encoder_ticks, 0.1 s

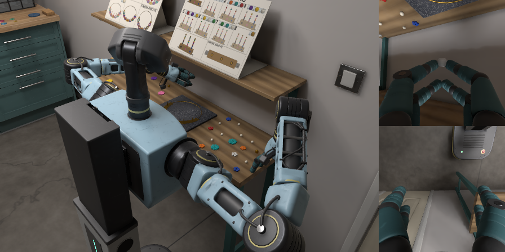R joints 66 110 -30 136 124 -108 -54, 251 -352 1071, 0 1 -100, 0 100 1, 112, tips 19 -66 131, 19 66 131, -19 66 131, -19 -66 131. L joints 37 92 -43 112 -84 22 83, 565 347 995, 81 -36 -47, 41 91 0, 9, tips 18 13 131, 19 -13 131, -19 -7 129, -19 7 129. Torso joints 637. Base. Camera -359 -665 1706, 55 60 -58, 74 -67 1
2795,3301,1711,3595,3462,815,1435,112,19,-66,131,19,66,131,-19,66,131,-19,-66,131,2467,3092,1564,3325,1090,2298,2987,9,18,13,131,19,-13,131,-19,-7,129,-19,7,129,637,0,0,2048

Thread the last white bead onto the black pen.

2794,3300,1712,3595,3462,815,1437,112,19,-66,131,19,66,131,-19,66,131,-19,-66,131,2467,3092,1563,3324,1093,2297,2984,0,18,9,129,19,-6,128,-19,-5,128,-19,5,128,637,0,44,2048
